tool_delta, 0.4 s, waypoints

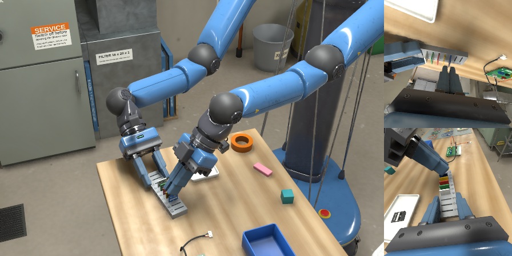R -79 837 848, 44 50 -75, -86 0 -51, 39. L -37 800 780, -53 79 -31, 51 0 -86, 5. Camera 1707, 1 62 78, 100 -1 0

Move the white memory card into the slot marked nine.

R497500502500498500487 L494461492500494500502
